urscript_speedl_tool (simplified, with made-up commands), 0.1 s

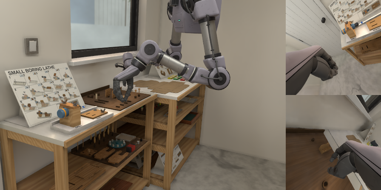R -117 408 1895, 2 100 -5, -12 5 99, 7, tips 15 31 125, 22 62 125, 5 44 74, -11 40 66, -27 38 60. L -67 280 1018, 4 99 -16, 100 -4 2, 0, tips 14 -41 124, 21 -51 125, 5 -50 125, -11 -51 122, -29 -52 109. Base. Camera 493, 1 25 97, 100 -4 0

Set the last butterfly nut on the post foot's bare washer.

right: speedl(in_tool([-0.133, 0.181, 0.053, 0.01, -0.06, -0.70]), a=5)
right: rq_move(237)
right: set_thumb([0.000, 0.000, 0.000])
right: set_index([0.000, 0.000, 0.000])
right: set_middle([0.000, 0.000, 0.000])
right: set_ring([0.000, 0.000, 0.000])
right: set_little([0.000, 0.000, 0.000])
left: speedl(in_tool([0.000, 0.000, 0.000, 0.00, 0.00, 0.00]), a=5)
left: rq_move(254)
left: set_thumb([0.000, 0.000, 0.000])
left: set_index([0.000, 0.000, 0.000])
left: set_middle([0.000, 0.000, 0.000])
left: set_ring([0.000, 0.000, 0.000])
left: set_little([0.000, 0.000, 0.000])
set_base([0.000, 0.000, 0.00])
